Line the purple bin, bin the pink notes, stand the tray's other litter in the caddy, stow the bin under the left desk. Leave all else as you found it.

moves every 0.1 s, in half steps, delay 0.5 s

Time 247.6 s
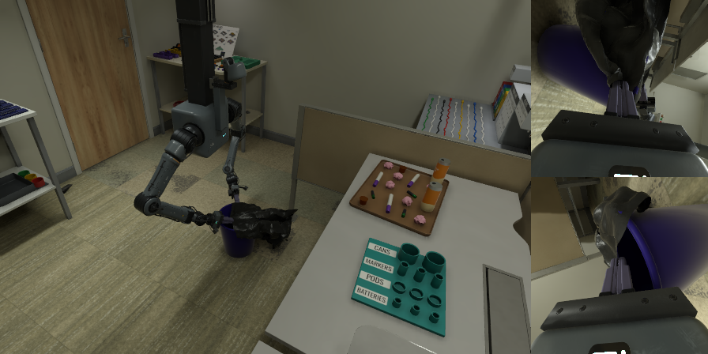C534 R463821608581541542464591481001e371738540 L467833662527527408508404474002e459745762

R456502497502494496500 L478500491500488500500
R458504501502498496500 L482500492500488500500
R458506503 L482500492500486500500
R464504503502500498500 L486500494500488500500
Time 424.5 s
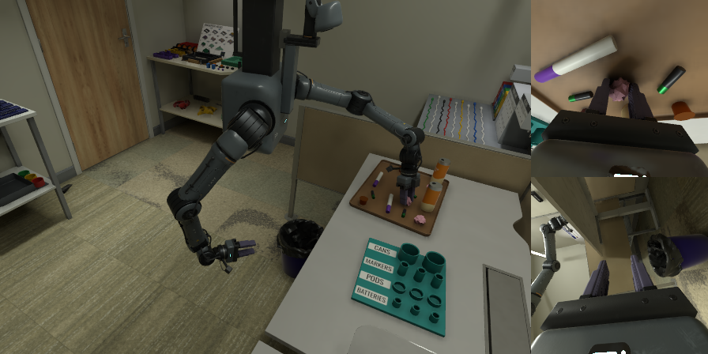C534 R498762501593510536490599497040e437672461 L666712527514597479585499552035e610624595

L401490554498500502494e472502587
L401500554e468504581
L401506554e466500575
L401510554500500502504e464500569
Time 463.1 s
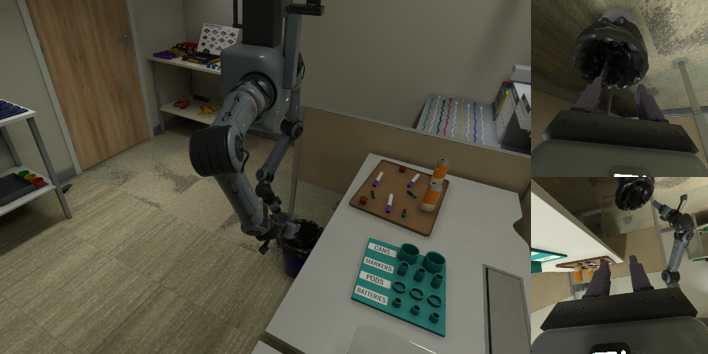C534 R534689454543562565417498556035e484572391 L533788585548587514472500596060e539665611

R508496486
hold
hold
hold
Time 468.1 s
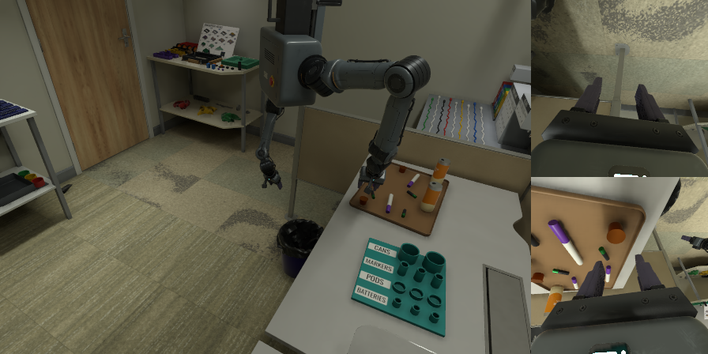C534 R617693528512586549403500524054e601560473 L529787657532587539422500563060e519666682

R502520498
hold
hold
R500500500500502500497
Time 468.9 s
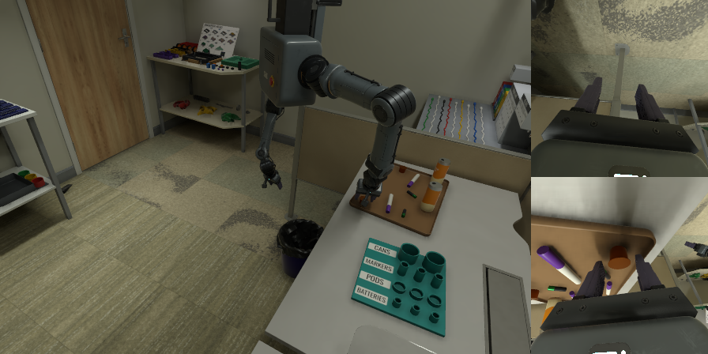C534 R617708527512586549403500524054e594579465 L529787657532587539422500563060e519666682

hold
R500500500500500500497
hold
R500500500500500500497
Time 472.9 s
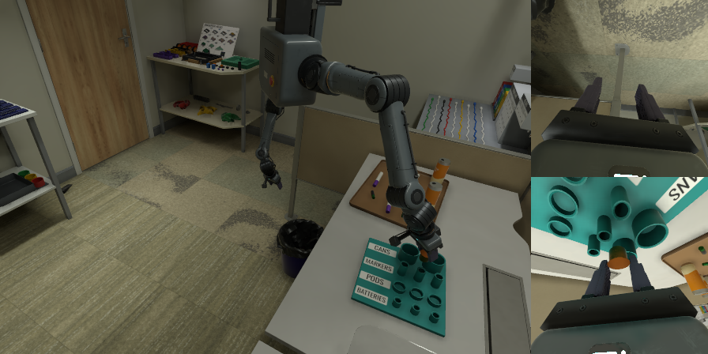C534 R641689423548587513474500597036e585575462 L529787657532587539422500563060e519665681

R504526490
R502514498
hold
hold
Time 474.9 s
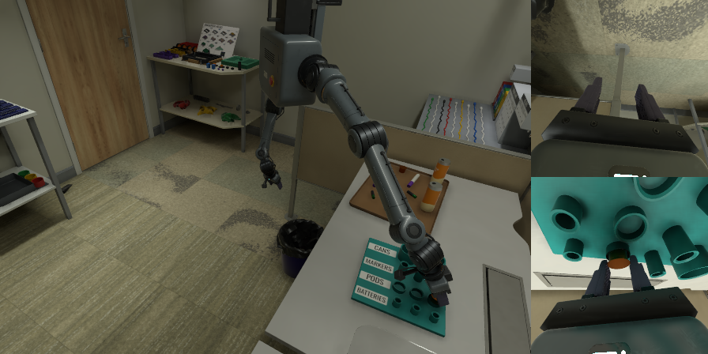C534 R643706400550587501498500600036e580605463 L529788657532587539422500563060e519665681

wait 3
R502478510500496498497
R505440528502488498500
R509426556502478498500
R512442586504470496500
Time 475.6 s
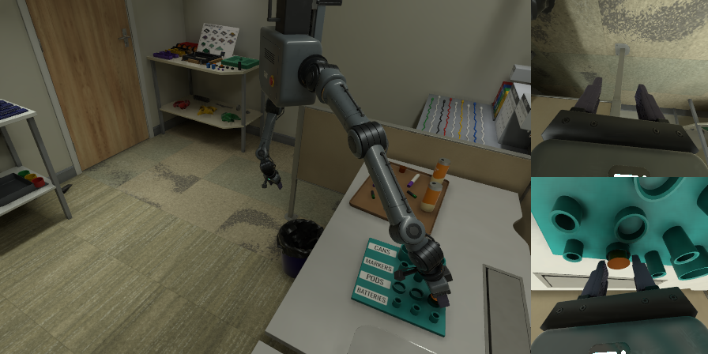C534 R643706401550587501498500600044e580605463 L529788656532587539422500563060e519665681

R515468608506468496500
R513484616504466496497
R513490616504466494500
R515492614504466494500
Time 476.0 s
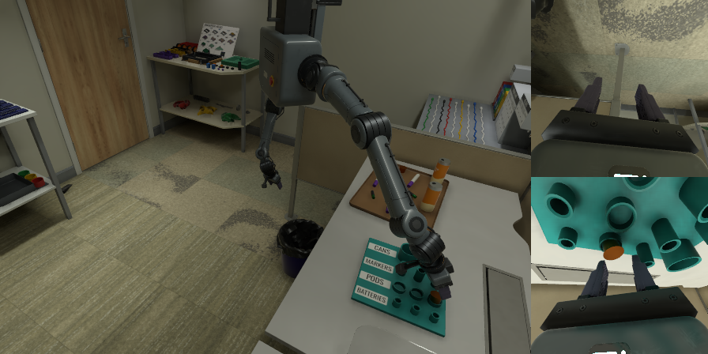C534 R645696407551586505489500599044e582590460 L528788656532587539422500563060e519665681

R515494614504466496500
R515498614504466496500
R513500614504466496500e520482512
R513498612504468496497
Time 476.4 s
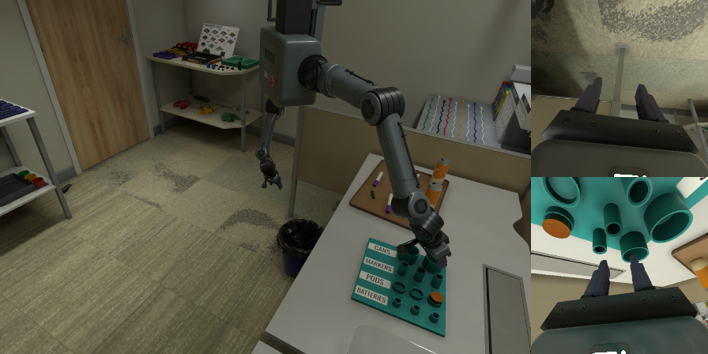C534 R648691431551584520465498594038e585576462 L528787657532587539422500563060e519665681

R513498612504468496500
R513498612504468496497
R511500612504468496500
R513500612504468496500
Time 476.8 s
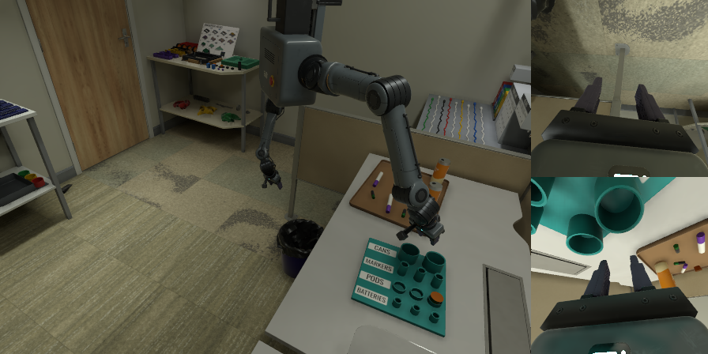C534 R651691456547581535443498582038e589570464 L528788657532587539422500563060e519665681

R513502612504468496500e516510506
R511508610502468496500
R508516590502474496500
R505524554502484498500
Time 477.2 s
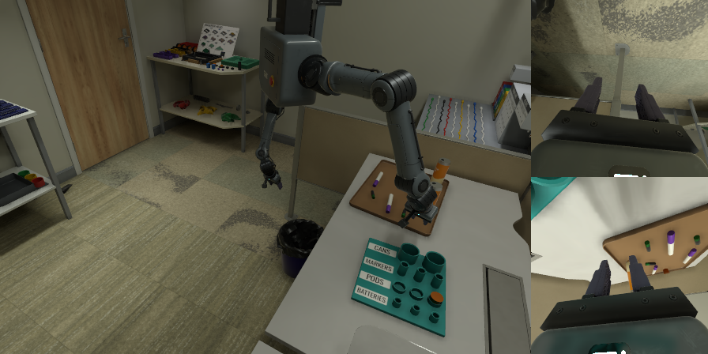C534 R653690477541579546427498568035e591568465 L529787657532587539422500563060e519665681

R501524522500492500500
R500516504
hold
R502502500
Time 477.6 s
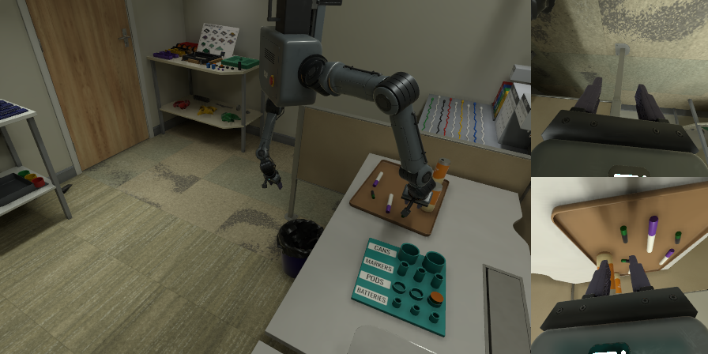C534 R656692503530577557412500547035e594573466 L529787657532587539422500563060e519665681

hold
hold
hold
hold
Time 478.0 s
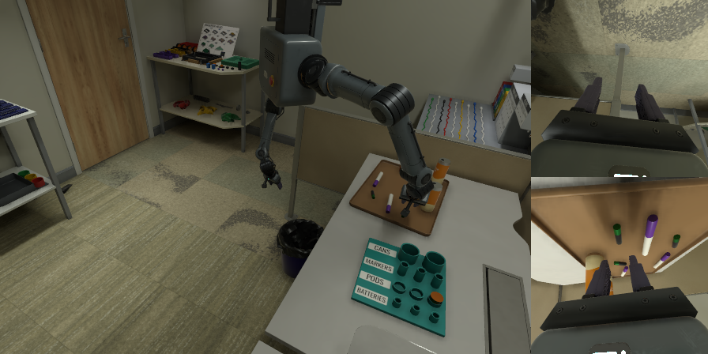C534 R656696506528577558410500544035e592578465 L528787657532587539422500563060e519665681

R496528502500504500500
R492556502500508500500
R490562498500508500500e421618478
R494550500
R502536504
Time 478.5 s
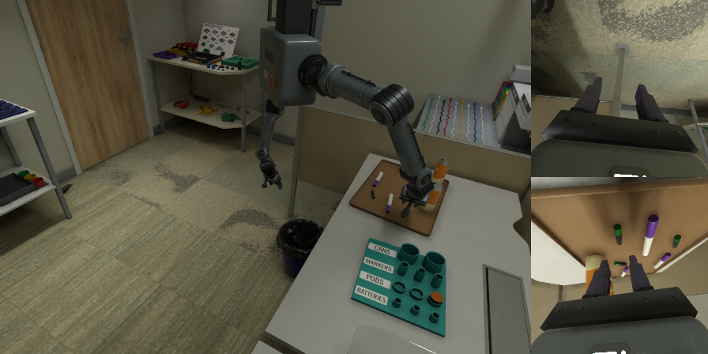C534 R657696506528577558410500544035e592578464 L529787657532587539422500563060e519665681

R504522502
R502512498
hold
hold
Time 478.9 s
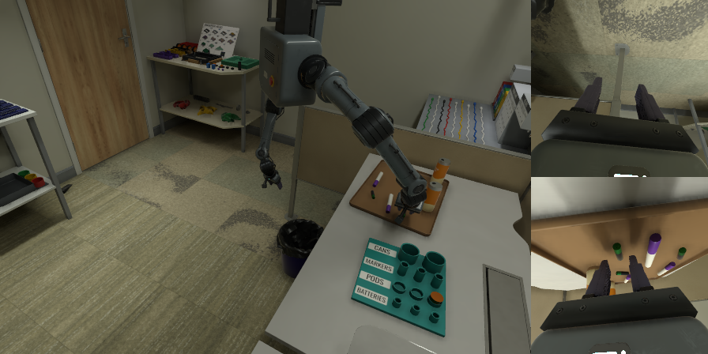C534 R655708507531576557412500548035e579600461 L528788657531587539422500563060e519665682

R500500500500500500493
hold
hold
hold
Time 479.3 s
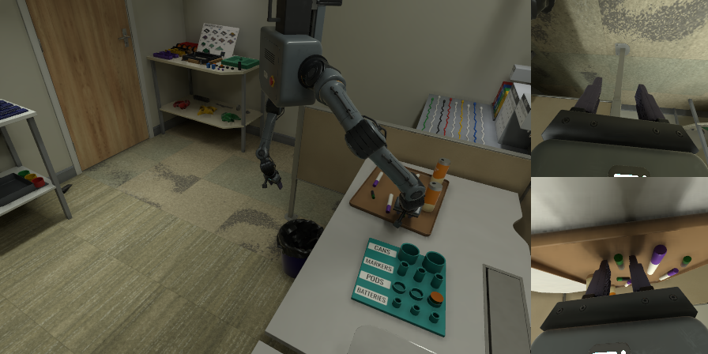C534 R655711507531576557412500548035e578604462 L529787657532587539422500563060e519665682

hold
R500500500500500500493
hold
R500500500500500500493
hold
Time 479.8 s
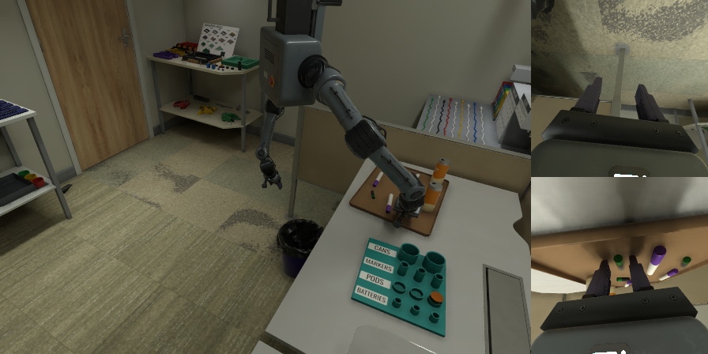C534 R655711507531576557412500548028e578604462 L529787657532587539422500563060e519665682

R500500500500500500495
hold
hold
hold
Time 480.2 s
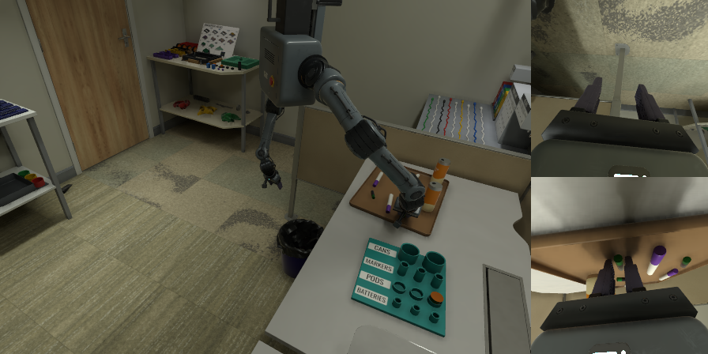C534 R655711507531576557412500548014e578604462 L529787657532587539422500563060e519665682

R500500500500500500495
R500500500500500500504
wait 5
R500472492496498500500e524446495
R498446484490496502500e558380499
R500436482488494502500e580356514
R495432472482492502500e577358534
R487432460472488505500
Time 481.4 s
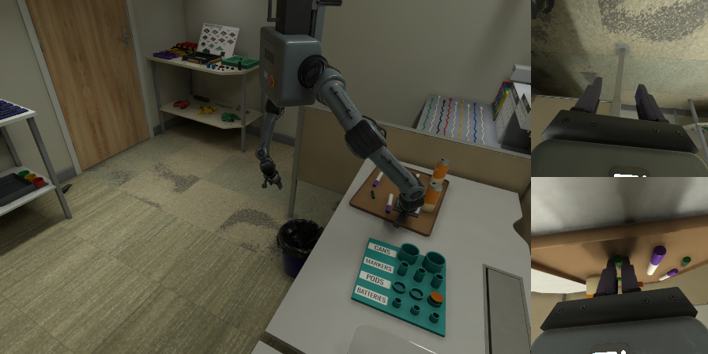C534 R655711507531576557412500548013e578604462 L529787657532587539422500563060e519665682

R488440436466488505500
R484458418464488507500
R482474410464488507500
R484484406464488505500e521452534
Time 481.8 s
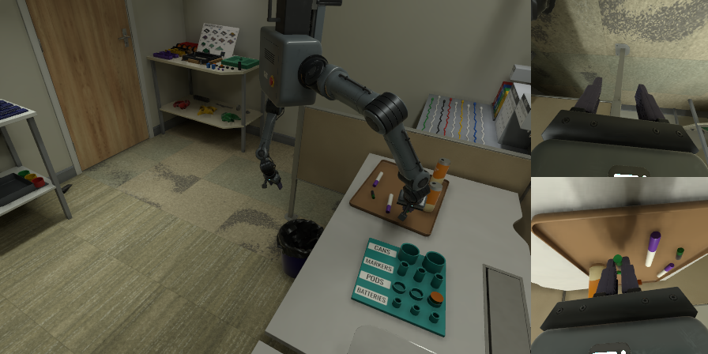C534 R654698502527582550410503544013e593576465 L529788656532587539422500563060e519665681

R484490402464488505500e523466531
R482494398464488505500e521478526
R482496396464488505500e521488522
R479498394464488505500e522496519
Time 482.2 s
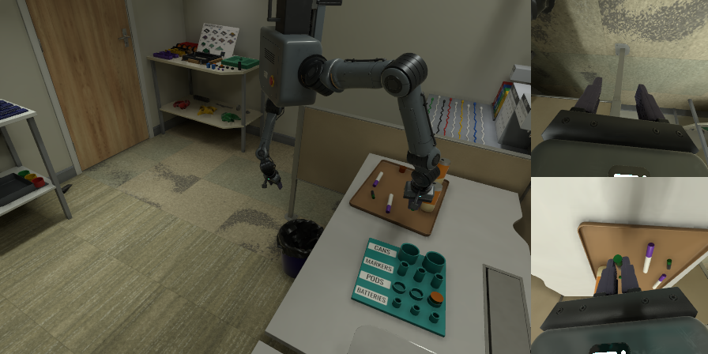C534 R651688486520594528406510534013e599556473 L529788656532587539422500563060e519665681

R481500394464488505500
R481500394464488505500
R481498394464488505500
R481498394464488505500e520518510
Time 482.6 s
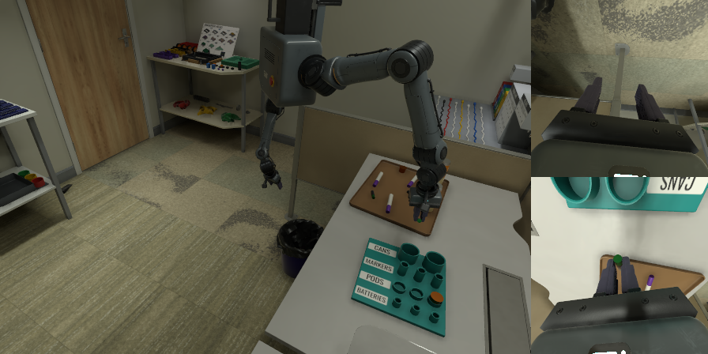C534 R647686464515599504403514521013e604551479 L529787657532587539422500563060e519665682

R481500394464488505500e522526507
R481498394464488505500e518530502
R483498394464488505500e506534490
R484500396464488505500e483540468
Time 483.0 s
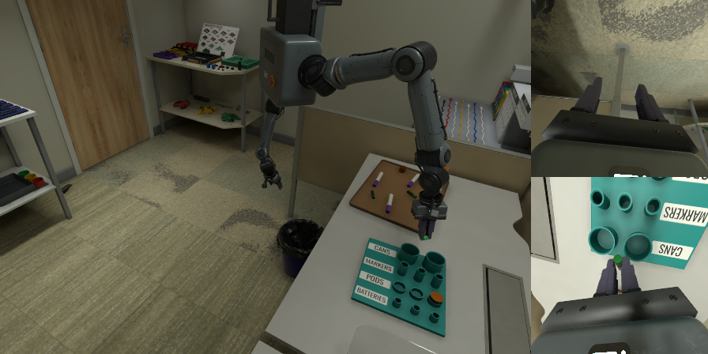C534 R643686440512597479401514508013e607552481 L529787657532587539422500563060e519665681

R482504398464488505500e463546453
R482508400464488505500e459556451
R486522406466488505500e455572451
R490534414466488503500e433588444
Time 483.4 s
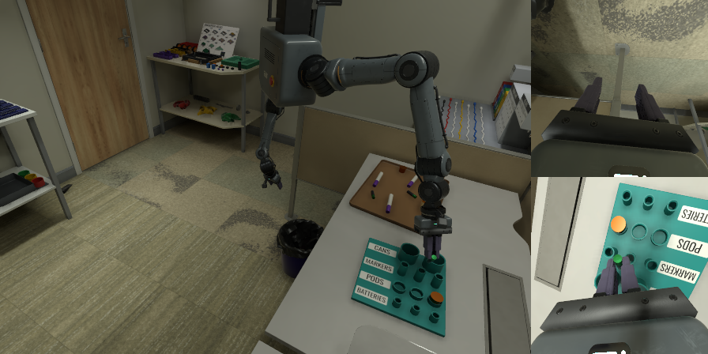C534 R639686417511588455401511496013e611559481 L529787657532587539422500563060e519665681

R489540438474492503500e421590444
R489538466484496500500e421578460
R496528486
R500516498498500500500
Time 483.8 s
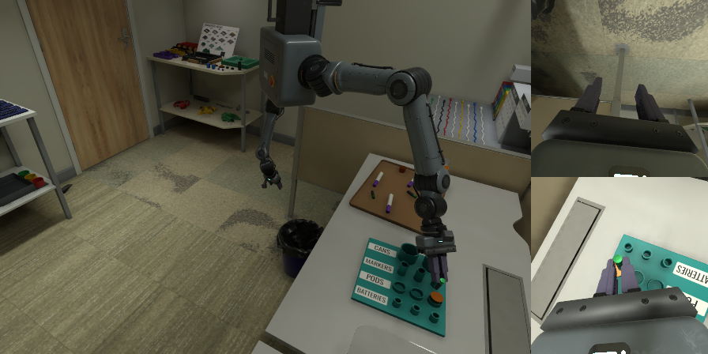C534 R636688395513574434401504484013e602571471 L528787657532587539422500563060e519665682

R504506502
hold
R500502500
hold
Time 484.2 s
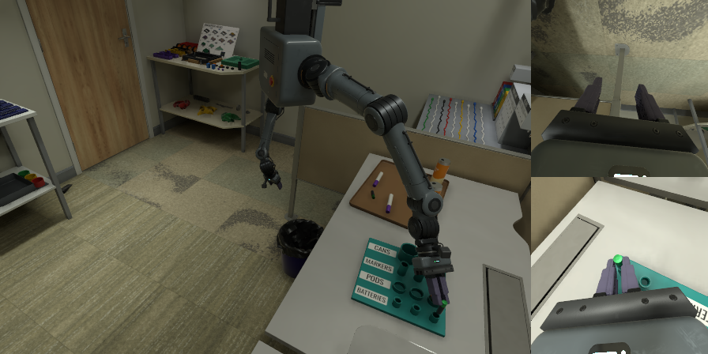C534 R633696386515565425402500480013e587587462 L528787657531587539422500563060e519665682

hold
hold
R500500502
R498504504500500498500
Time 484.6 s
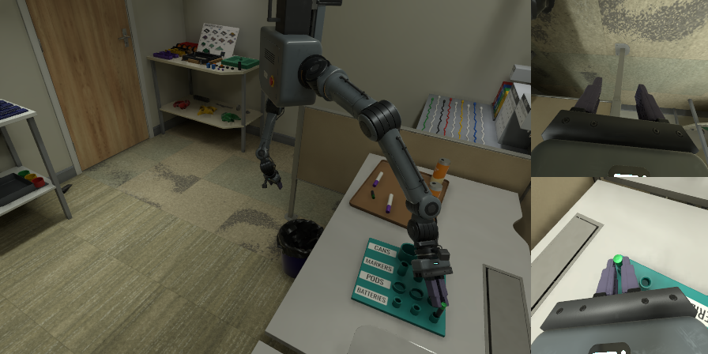C534 R634696386515565425402499480013e585589462 L529787657532587539422500563060e519665682

R498512502
R498520500
R500524500
R500526500
R500520502
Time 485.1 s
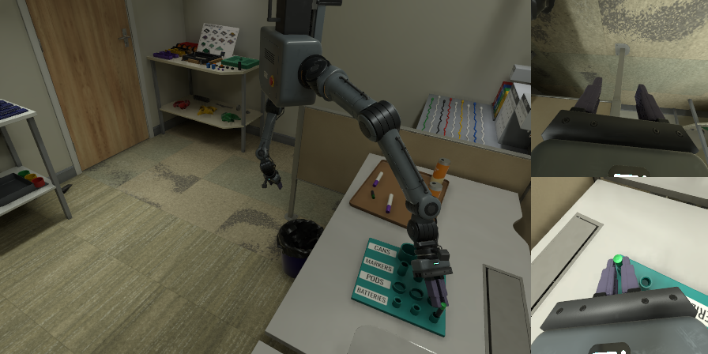C534 R634697386515565425402500480013e585589462 L529787657532587539422500563060e519665682

R502514502
R502508500
hold
hold
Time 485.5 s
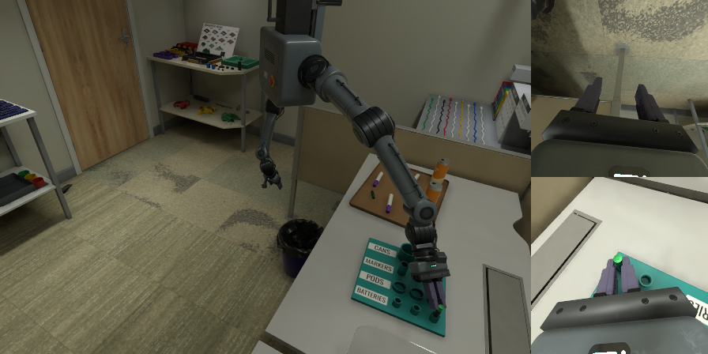C534 R633701386515565425402500480013e579597460 L528787657532587539422500563060e519665682

hold
hold
R502498500
R502496498
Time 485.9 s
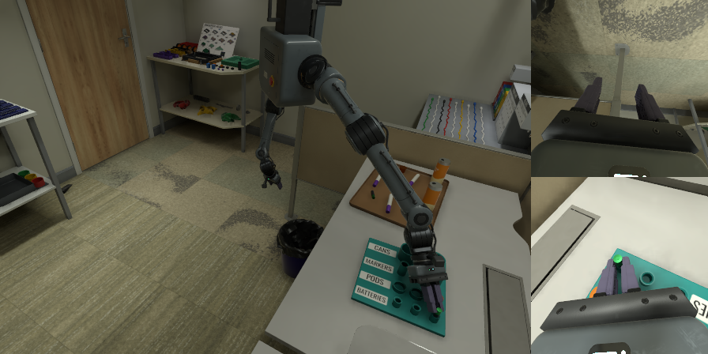C534 R633704387515564425402500480013e577600461 L528787657532587539422500563060e519665682

hold
hold
hold
R502500500500500500511
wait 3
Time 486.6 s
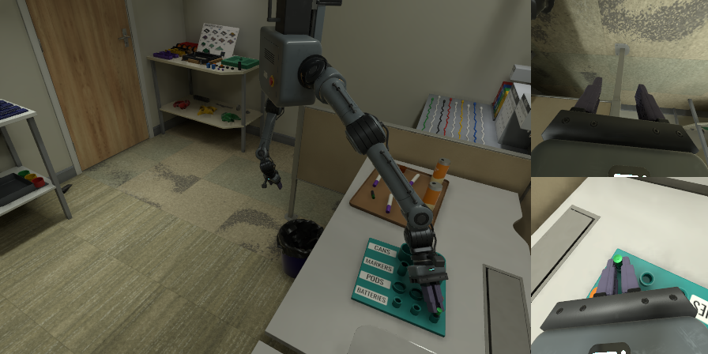C534 R633703387515565425402500480013e577600461 L528787657532587539422500563060e519665682

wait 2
R500482504502500500512
R502452516506500500500e568402510
R505434534510500500500e597370526 Le502500500
R501446562520504500500
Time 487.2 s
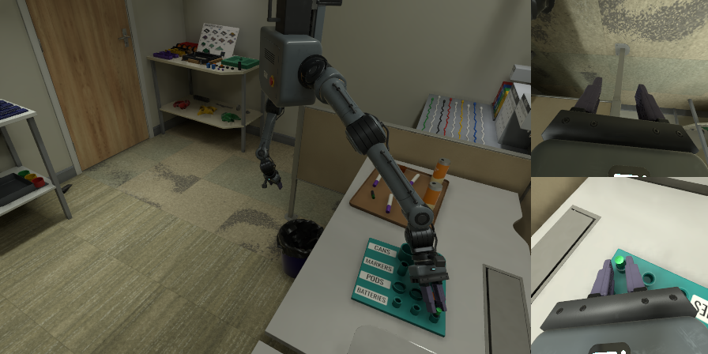C534 R634703387515565425402500480024e577600461 L529787657532587539422500563060e519665682

R492470590530508501500
R489488606534508503500
R493496610534508503500
R497500612534508501500
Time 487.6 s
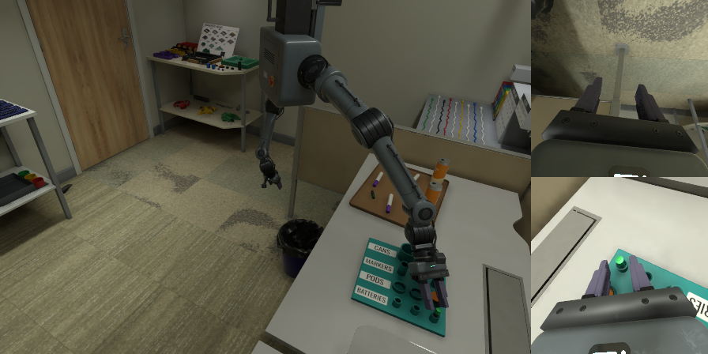C534 R634697389516567427402501480036e590583463 L528787657531587539422500563060e519665681

R499502614534506501500
R499502614534506501500e500462512
R499502614536506501500e498468510
R499502614536506501500e492476504
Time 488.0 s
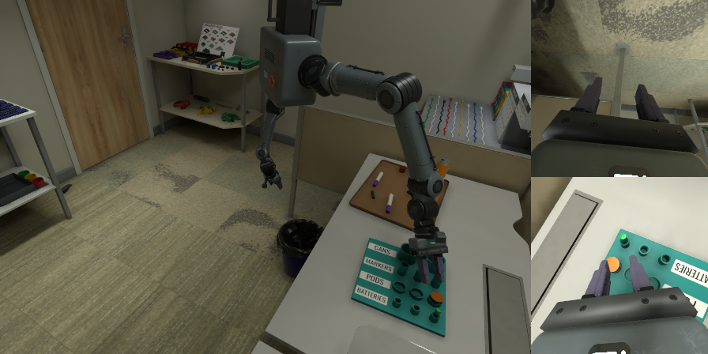C534 R633691409513581442401505485036e597566469 L528787657532587539422500563060e519665682

R499504616534506501500e488482500
R499502616534506501500e490486500
R499502614534506501500e490492498
R499500612534504501500e488496494
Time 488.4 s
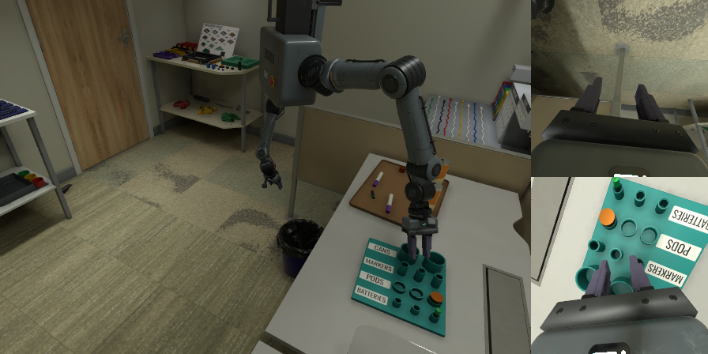C534 R633691433510592463401507492036e597557471 L528787657532587539422500563060e519665681

R499500614534504499500e488502492
R499500612534506499500
R499500612534506501500
R501498614534506501500
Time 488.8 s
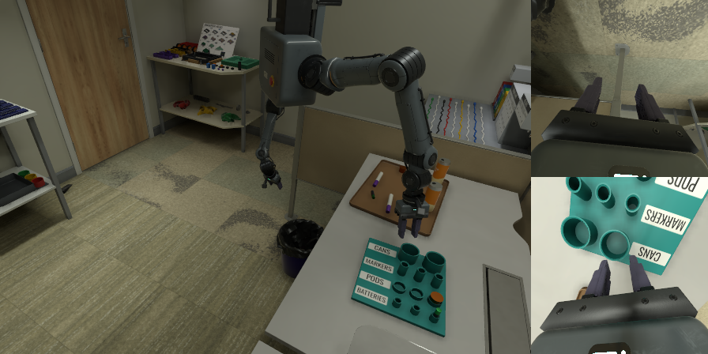C534 R633691458508599487400508498036e594554471 L528787657532587539422500563060e519665682

R501498612534506501500
R499498610534506501500
R499498612534506501500e498534488
R499498610532506499500e498542488
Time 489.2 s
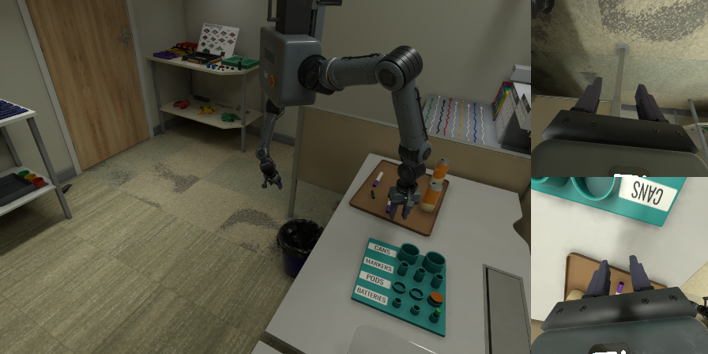C534 R632692483508599512400508504036e592556469 L529788657532587539422500563060e519665681

R499500610532506499500
R499504610534506501500
R498510602532506501500
R502518568522504499500
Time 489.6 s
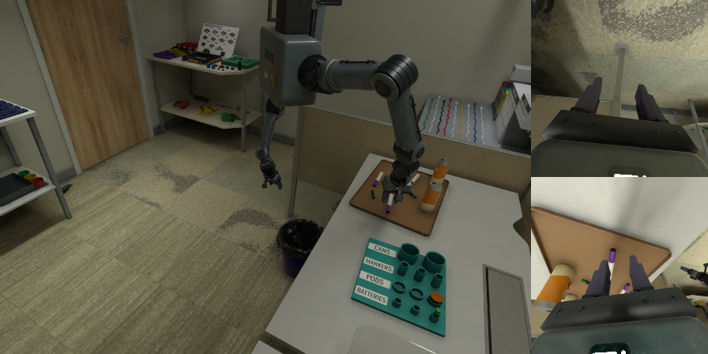C534 R632691507509593536401505511036e590562466 L529787657532587539422500563060e519665681

R501524532510502500500
R500518510
R500510500
hold
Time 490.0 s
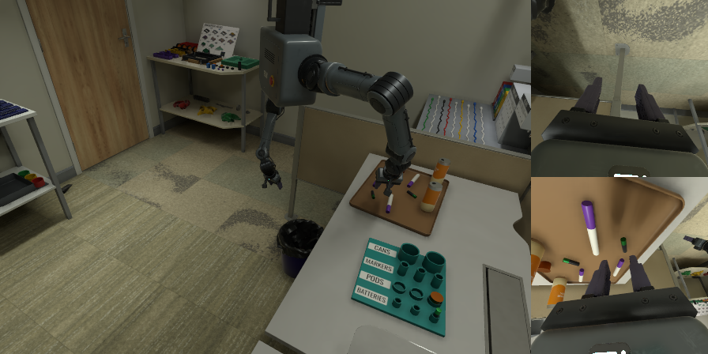C534 R632692532510581558401501516036e588577463 L529788656532587539422500563060e519665681

R500502500
hold
hold
R500504498
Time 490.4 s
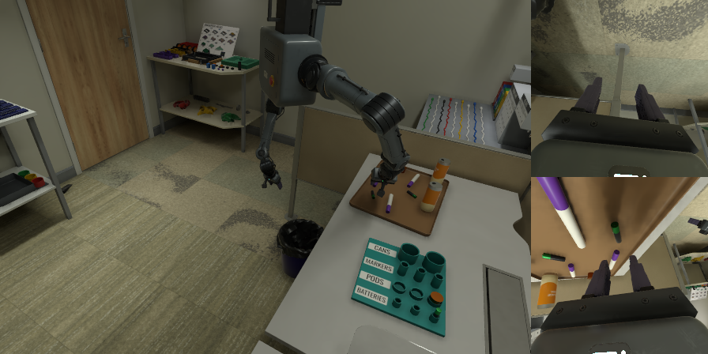C534 R632696539511577563402500517036e586585462 L528787657532587539422500563060e519665681

R498532496502502500500
R494560494
R494562498500502500500
R498548500
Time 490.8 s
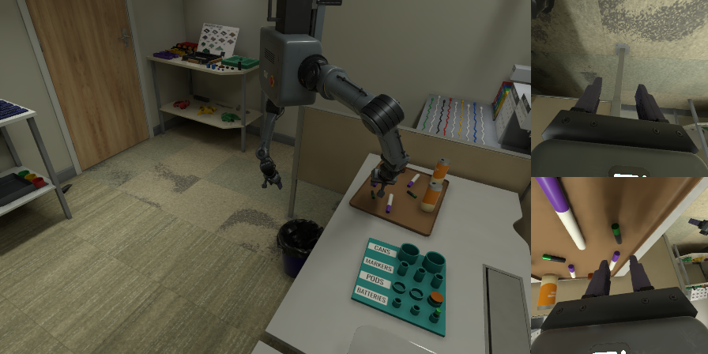C534 R632696539511577563402500517036e586585462 L529787657532587539422500563060e519665681

R502532500
R502520498
hold
R500502500
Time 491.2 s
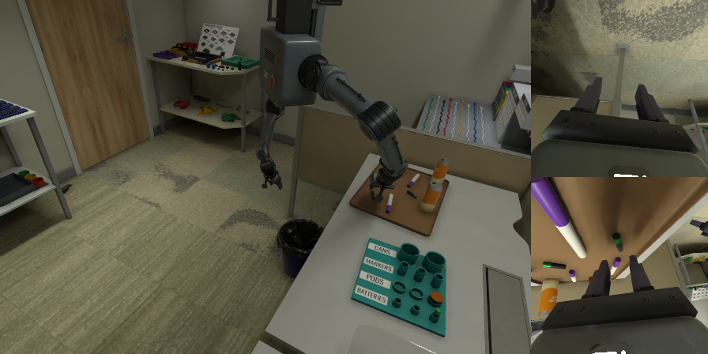C534 R631705538512576564402500518036e584595462 L529787656532587539422500563060e519665681

R500500500500500500493
hold
hold
hold
